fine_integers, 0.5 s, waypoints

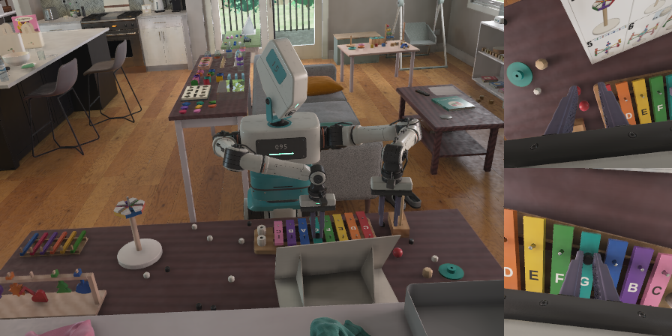R 373 118 811, 0 0 -100, -2 -100 0, 17. L 495 350 934, 0 0 -100, -16 -99 0, 37. Base. Camera 1806 -52 1830, -89 -4 -45, -1 100 -7
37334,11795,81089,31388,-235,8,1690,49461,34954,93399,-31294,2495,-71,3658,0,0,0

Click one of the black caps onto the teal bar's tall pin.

37360,11780,79231,31401,-236,10,139,49467,34956,93393,-31294,2496,-72,3658,-21,4,2
